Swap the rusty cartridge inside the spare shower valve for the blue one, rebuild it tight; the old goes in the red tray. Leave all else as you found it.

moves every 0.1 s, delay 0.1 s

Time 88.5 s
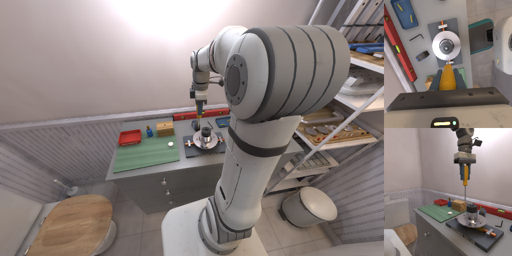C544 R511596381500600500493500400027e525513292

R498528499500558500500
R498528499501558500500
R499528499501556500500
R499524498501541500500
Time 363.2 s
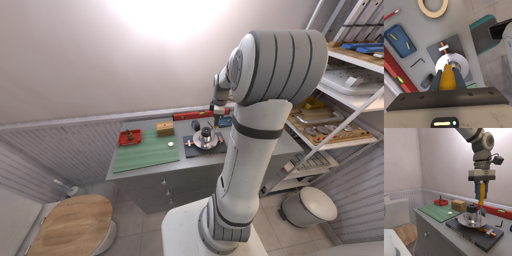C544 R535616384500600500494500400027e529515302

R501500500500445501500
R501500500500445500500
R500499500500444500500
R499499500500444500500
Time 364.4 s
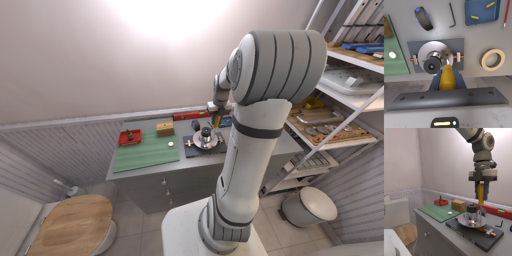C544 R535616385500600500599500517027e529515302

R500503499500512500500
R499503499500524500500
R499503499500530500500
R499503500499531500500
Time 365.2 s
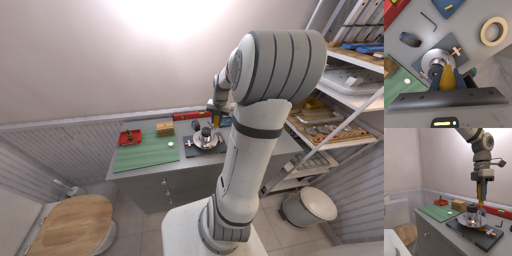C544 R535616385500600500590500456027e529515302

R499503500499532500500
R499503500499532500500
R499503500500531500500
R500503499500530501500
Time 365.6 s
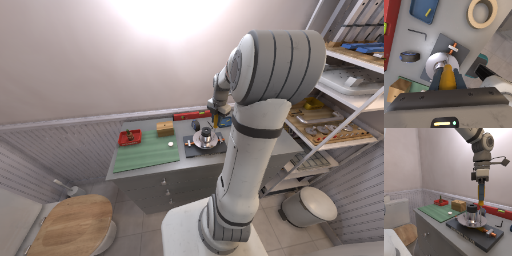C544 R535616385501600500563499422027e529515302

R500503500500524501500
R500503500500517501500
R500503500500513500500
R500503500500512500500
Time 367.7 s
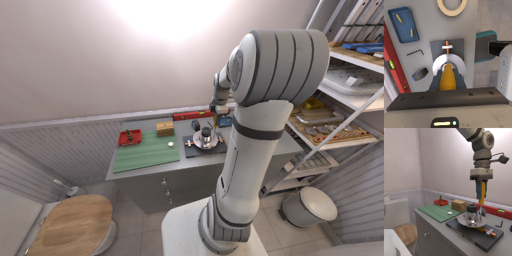C544 R535614385500600500518500402027e529515301

R498463500499447500500
R498461500500445500500
R497461499500444500500
R496461499500443500500
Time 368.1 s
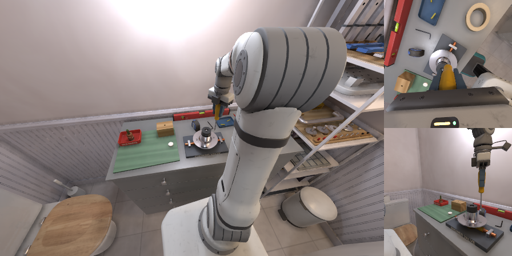C544 R535599385500600500577500436027e528514295

R494462499499443500500
R491463499499443500500
R486464498500443500500
R481467497500443500500
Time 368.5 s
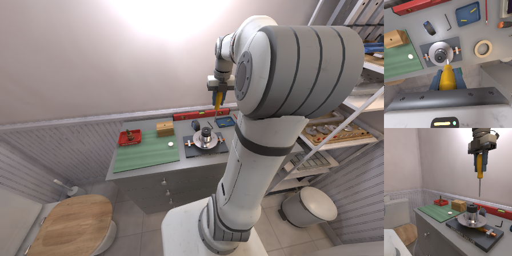C544 R532583384500600500599500512027e528513292

R474478496500443500500
R468491495499443500500
R468507495499444500500
R473521495500444501500
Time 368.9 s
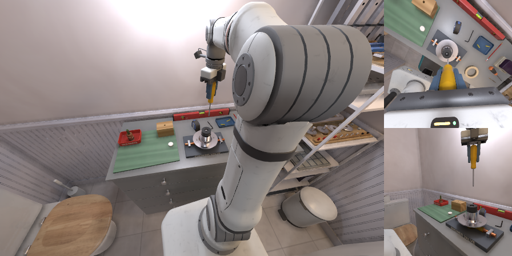C544 R522574383501600500559500581027e526513290

R480531496500443501500
R485535497500443501500
R490537499500443500500
R493538499500444500500
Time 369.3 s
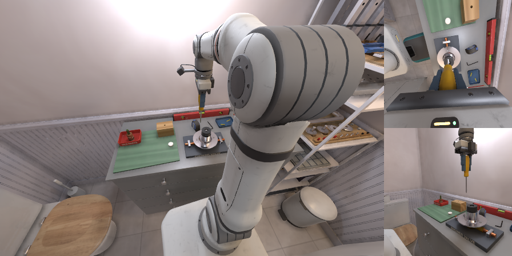C544 R513585381500600500481500598027e525513290

R495538499500444500500
R497538499500443501500
R498537500500444500500
R499536500500448500500
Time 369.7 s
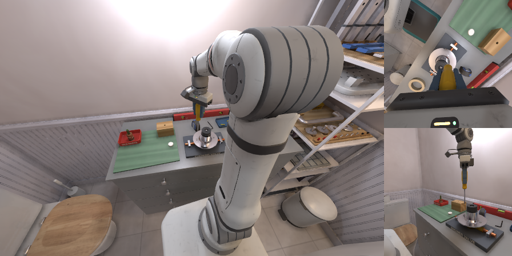C544 R510601381500600500416500554027e524513294

R499528500500464500500
R500520499500481500500
R500512499500493500500
R500508500
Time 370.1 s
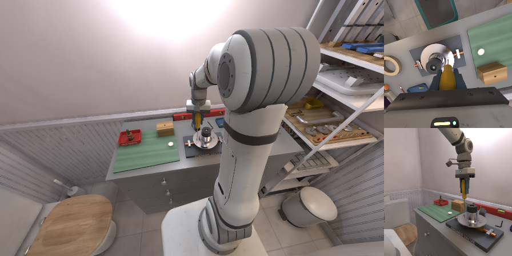C544 R510614381500600500400500503027e523514298

R500504500
hold
hold
R501503500500525500500
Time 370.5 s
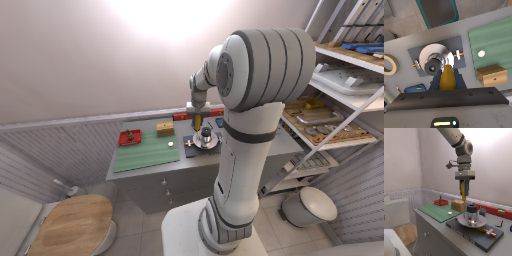C544 R510615381500600500400500501027e523514299

R501503500500550499500
R501503500500561499500
R500503500500562499500
R501503500500562499500
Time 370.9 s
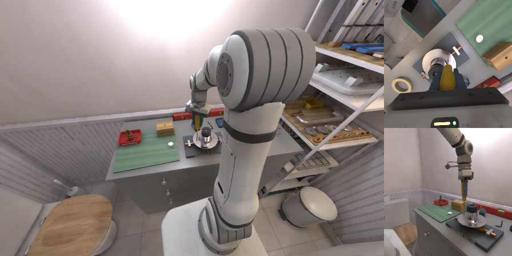C544 R510615381500600500415500553027e523514299

R501503500500563499500
R501503500500563499500
R500503500500563499500
R500503500500562499500
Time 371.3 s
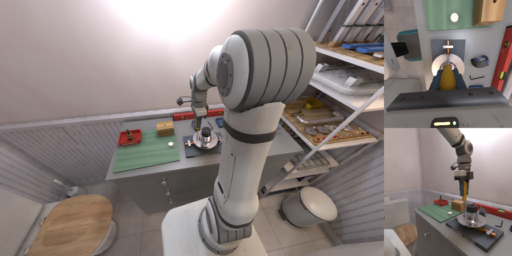C544 R510615381499600500488500599027e523514299

R500503500500562499500
R501503500500563499500
R501503500500563500500
R501503500500563500500
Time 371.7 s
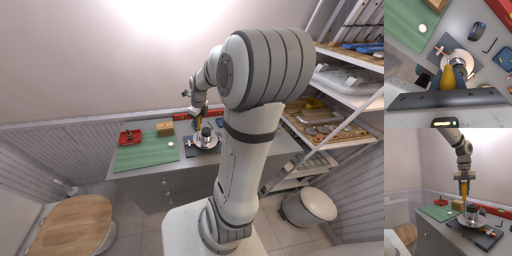C544 R510615381500600500569500573027e523514299

R500503500500562499500
R500503500500562499500
R500503500500559499500
R501503500500538500500
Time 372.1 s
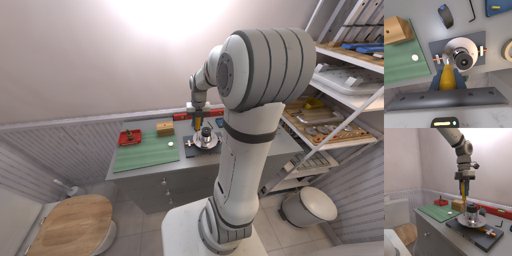C544 R510616381500600500600500493027e523514299

R501503500500516500500
hold
R500503500500501499500
hold
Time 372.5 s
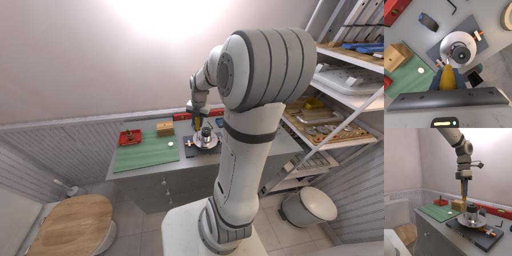C544 R510616381499600500592501460027e523514299

hold
R500503500500522500500
R500503501500544500500
R500503501500555500500
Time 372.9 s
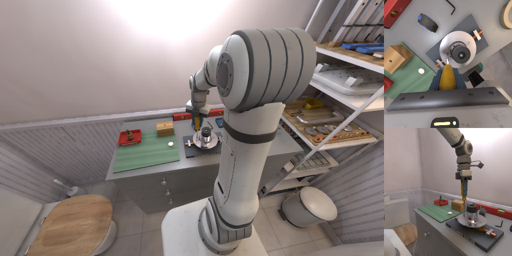C544 R509616381500600500587500451027e523514299

R500503501500556500500
R500503501500557499500
R500503501501557499500
R500503501501556500500
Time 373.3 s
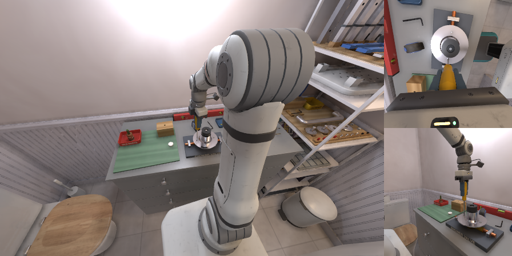C544 R509616381500600499526499404027e523515300

R501503501501556500500
R501503501501556500500
R501503501501557499500
R501503501501557499500
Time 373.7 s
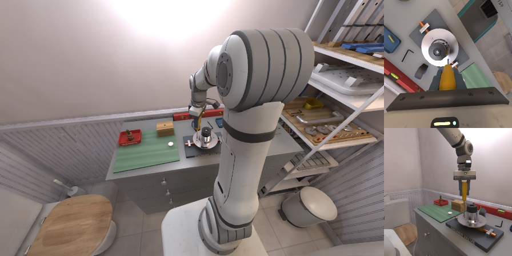C544 R510616381500600499450499414027e523515300

R501502501500553499500
R501500501500534499500
R501498501501510499500
R501498500501479500500
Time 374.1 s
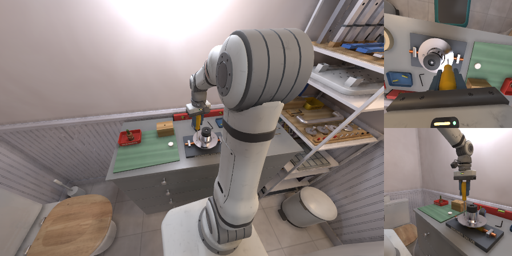C544 R510616381500600499407499464027e523515300

R500498500501454500500
R499499500500442500500
R499500500500440500500
R500500500499440500500
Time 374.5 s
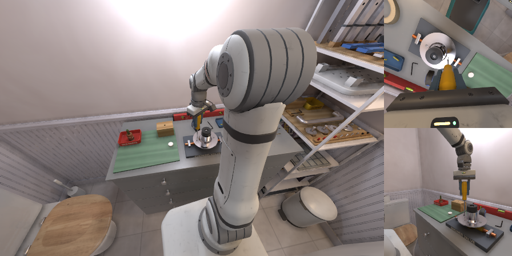C544 R510615381500600500437500422027e523514299

R500500499499440500500
R499499499500440500500
R499499499500440501500
R500499499500440500500
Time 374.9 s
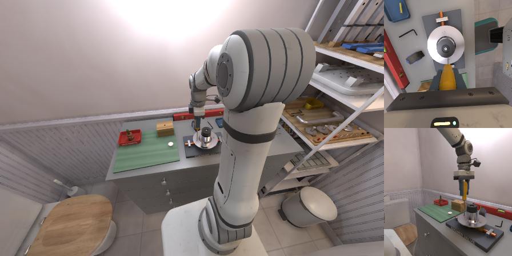C544 R509615381500600500518500402027e523514299

R501500500500440500500
R500500499500439500500
R500500499499439500500
R500500499499440500500
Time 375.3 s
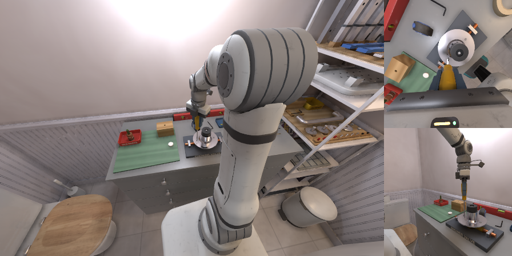C544 R509615381500600500587500450027e523514299

R500500500500440500500
R501500500500440500500
R501499499500440500500
R501499500500439500500
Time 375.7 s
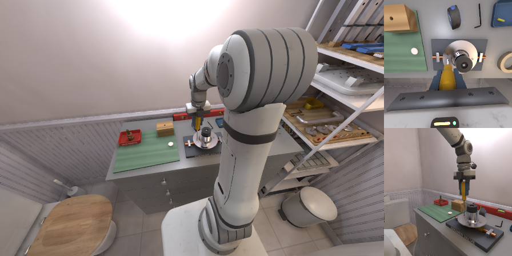C544 R509615381500600500594500534027e523514299

R501500500500439500500
R501500500500440500500
R500500500500440500500
R500499500500440500500
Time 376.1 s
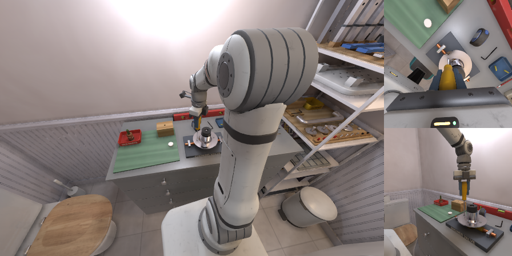C544 R510615381500600500535500594027e523514299

R500500500500443500500
R501502500500463500500
R501504500500490500500
R500504500500522500500
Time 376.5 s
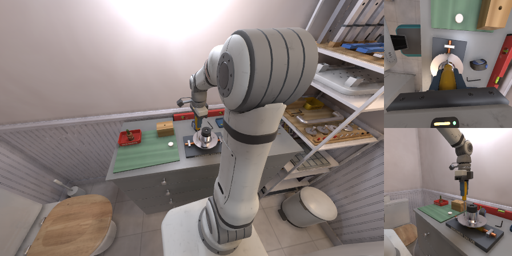C544 R510615381500600500462500593027e523514299

R500503500500546499500
R500503500500558499500
R500502500500561499500
R500502500500562500500
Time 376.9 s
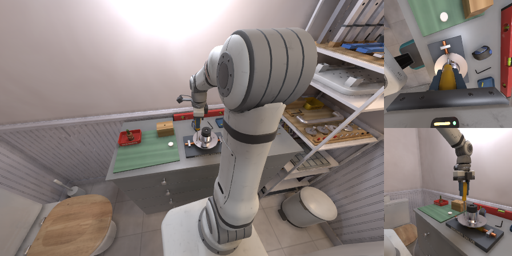C544 R510616381500600500513500599027e523514299

R500502500500562500500
R500502500500561500500
R499502500500561500500
R499502501500561500500
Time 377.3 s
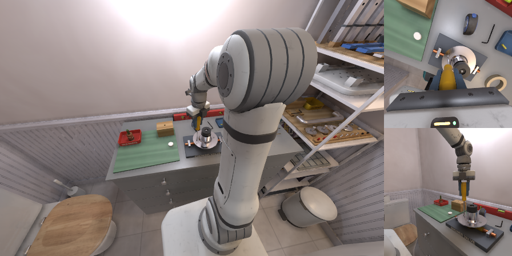C544 R510616381500600500584500554027e523514299

R499502501500562500500
R500502501500562500500
R500502501500561500500
R500502501500561500500
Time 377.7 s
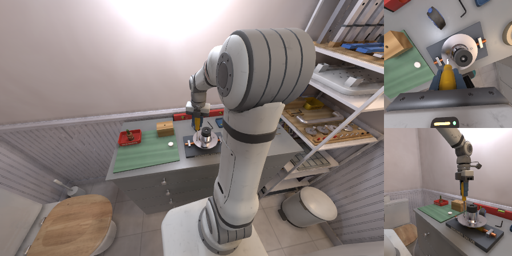C544 R509616381500600500595500470027e523514299

R500502501501561500500
R500502501501562499500
R500502501501562499500
R501502501500561500500
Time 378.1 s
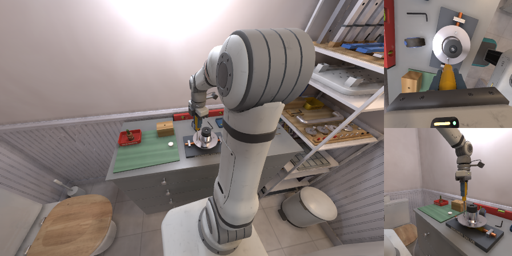C544 R509616381500600500539500408027e523515300

R501502501501561500500
R501502501501562499500
R501502501501562499500
R501502501500561499500
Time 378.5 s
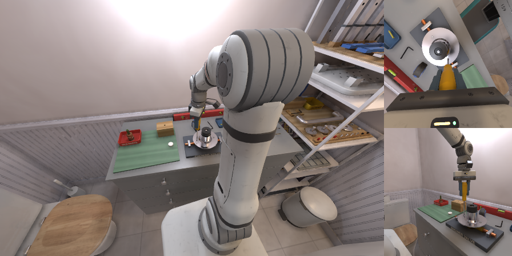C544 R509616381500600500455500411027e523515300

R501502501501557500500
R501502500501537499500
R501502500501516499500
hold
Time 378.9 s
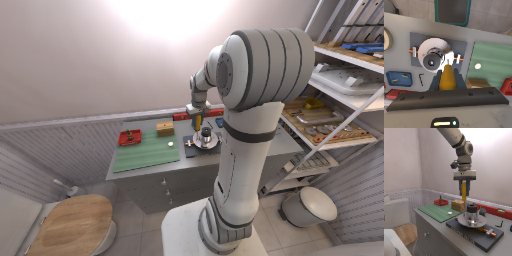C544 R510616381499600500407499464027e523515300

hold
R500500501
R500498500500496499500
R500498500500476500500
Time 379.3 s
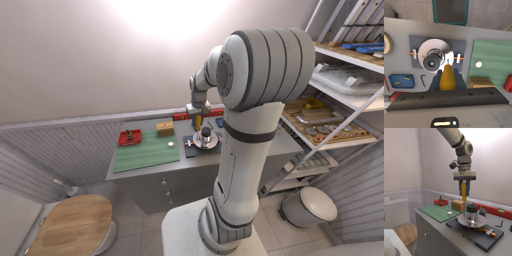C544 R510616381500600500406500467027e523514299

R500498500500454500500
R500499500500442500500
R499500500500440500500
R500500499500440500500
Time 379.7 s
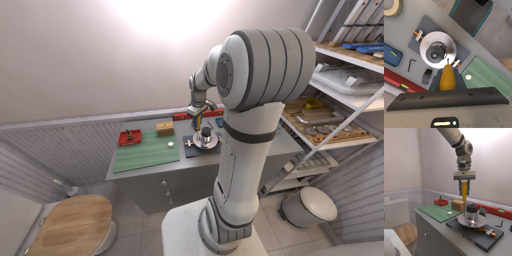C544 R510615381500600500445500416027e523514299

R500499499500440500500
R500499499500440500500
R500500500499439500500
R500500500499439500500
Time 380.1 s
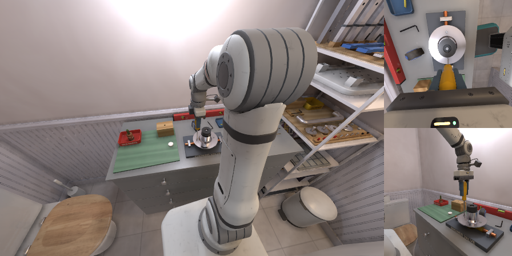C544 R509615381500600500528500404027e523514299

R500500500500440500500
R501500499500440500500
R501499499500440500500
R501499500499440500500
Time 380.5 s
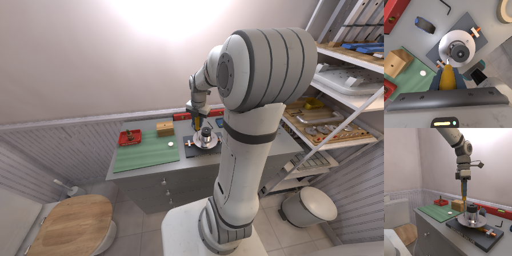C544 R510616381500600500592500460027e523514299

R500500500499439500500
R500500500500439500500
R500500500500440500500
R501499500500440500500
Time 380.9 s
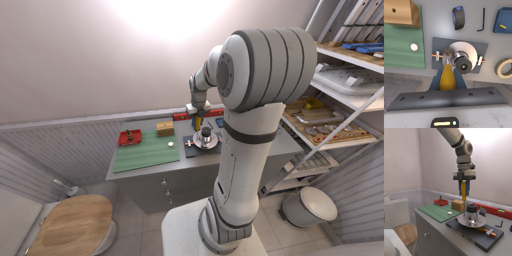C544 R510615381500600500590500544027e523514299

R500500501500439500500
R500500501500439500500
R500500500500440500500
R500499500500440500500
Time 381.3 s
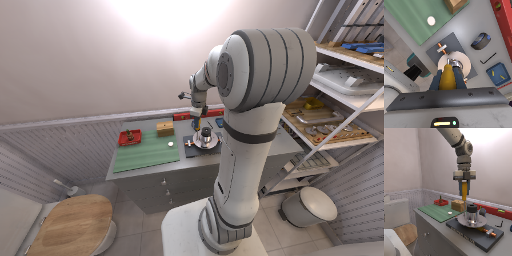C544 R510616381500600500524500597027e523514299

R500500500500444500500
R500502500500464500500
R500504500500489500500
R501504500500521500500
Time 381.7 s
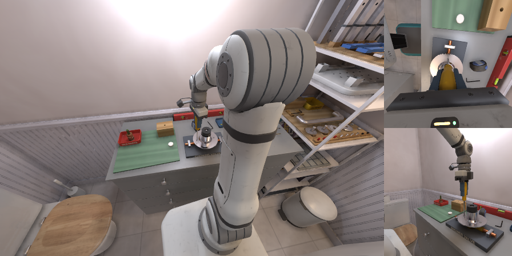C544 R510616381500600500462500592027e523514299

R501503500500546500500
R500503500500559500500
R500503500500562499500
R500503500500562499500
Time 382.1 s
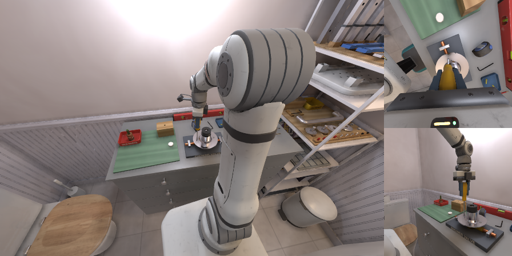C544 R510616381500600500524500597027e523514299

R500503500500561500500
R500503500501561500500
R500503500501562500500
R500503500500562500500
